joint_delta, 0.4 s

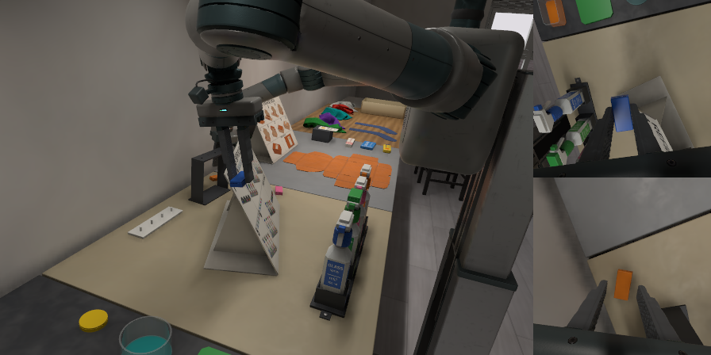R joints 83 23 -117 53 -86 58 -29, 795 -287 55, 14 -8 -99, -86 48 -16, 51. L joints 111 59 -115 124 -72 78 -31, 443 288 279, -19 -10 -98, 98 -3 -19, 28. Torso joints 847. Base. Camera 146 963 563, 31 -88 -36, -93 -36 9

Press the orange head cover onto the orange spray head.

R477482505458504492480500 L500499500499500500500472 B500500500
